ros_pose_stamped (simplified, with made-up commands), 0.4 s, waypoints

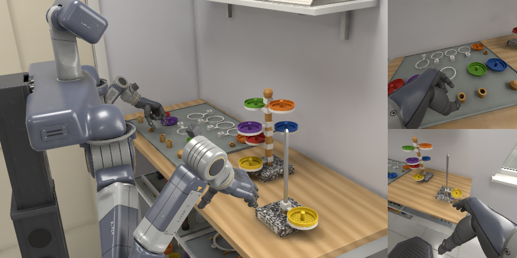R 322 -290 1072, -13 47 -87, 99 12 -8, 96, tips 15 -12 123, 21 106 124, 4 106 125, -13 107 122, -28 104 102. L 381 609 938, 12 -45 -88, -97 -26 -1, 21, tips 15 -22 124, 15 -72 126, 6 -43 75, -10 -40 66, -22 -39 59. Base. Camera -9 -1158 1631, 27 89 -37, 94 -32 -7
right_pose: {position: {x: 0.3218, y: -0.2899, z: 1.0724}, orientation: {x: -0.650, y: -0.716, z: -0.136, w: 0.215}}
right_gripper: {position: 0.0960}
right_thumb: {thumb_x: 0.0150, thumb_y: -0.0121, thumb_z: 0.1231}
right_index: {index_x: 0.0211, index_y: 0.1057, index_z: 0.1242}
right_middle: {middle_x: 0.0040, middle_y: 0.1063, middle_z: 0.1253}
right_ring: {ring_x: -0.0125, ring_y: 0.1067, ring_z: 0.1216}
right_little: {little_x: -0.0282, little_y: 0.1044, little_z: 0.1022}
left_pose: {position: {x: 0.3806, y: 0.6090, z: 0.9383}, orientation: {x: 0.769, y: -0.592, z: 0.192, w: 0.144}}
left_gripper: {position: 0.0213}
left_thumb: {thumb_x: 0.0148, thumb_y: -0.0215, thumb_z: 0.1244}
left_index: {index_x: 0.0150, index_y: -0.0722, index_z: 0.1256}
left_middle: {middle_x: 0.0061, middle_y: -0.0433, middle_z: 0.0746}
left_ring: {ring_x: -0.0098, ring_y: -0.0399, ring_z: 0.0659}
left_little: {little_x: -0.0215, little_y: -0.0393, little_z: 0.0594}
base: {forward: 0.0000, left: 0.0000, turn_left: 0.000}

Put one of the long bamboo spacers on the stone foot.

right_pose: {position: {x: 0.3217, y: -0.2910, z: 1.0721}, orientation: {x: -0.649, y: -0.717, z: -0.136, w: 0.215}}
right_thumb: {thumb_x: 0.0149, thumb_y: -0.0120, thumb_z: 0.1231}
left_pose: {position: {x: 0.3802, y: 0.6133, z: 0.9312}, orientation: {x: 0.770, y: -0.592, z: 0.191, w: 0.142}}
left_gripper: {position: 0.0215}
left_thumb: {thumb_x: 0.0150, thumb_y: -0.0216, thumb_z: 0.1244}
left_index: {index_x: 0.0148, index_y: -0.0724, index_z: 0.1256}
left_middle: {middle_x: 0.0059, middle_y: -0.0434, middle_z: 0.0741}
left_ring: {ring_x: -0.0098, ring_y: -0.0398, ring_z: 0.0659}
left_little: {little_x: -0.0213, little_y: -0.0393, little_z: 0.0592}
base: {forward: -0.0001, left: 0.0004, turn_left: 0.000}
